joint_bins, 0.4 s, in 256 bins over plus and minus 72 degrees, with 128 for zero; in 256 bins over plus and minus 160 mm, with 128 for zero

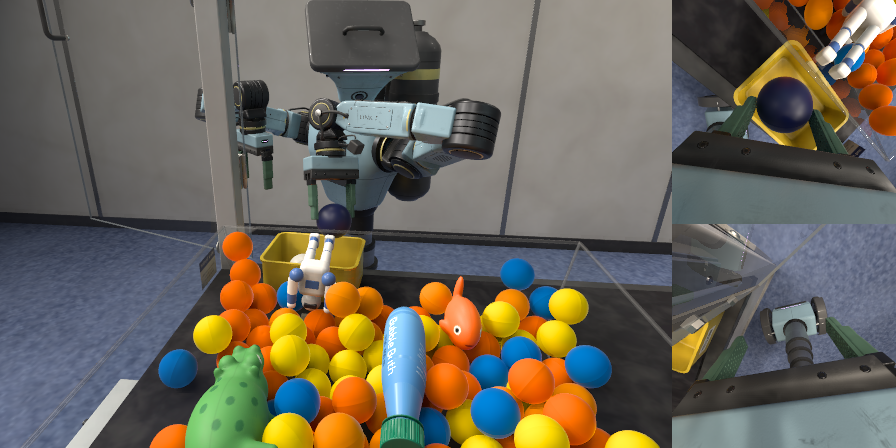R joints 106 13 -81 100 -72 100 -90, 357 10 1056, 0 0 -100, 0 -100 0, 110. L joints 133 60 -110 134 100 -101 -34, 330 295 1040, 19 30 -94, 96 -24 11, 74. Torso joints 213. Camera 895 1017 1390, -58 -72 -38, -78 62 0

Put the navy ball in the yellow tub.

128 128 128 128 128 128 128 255 115 131 115 131 106 140 129 166 128
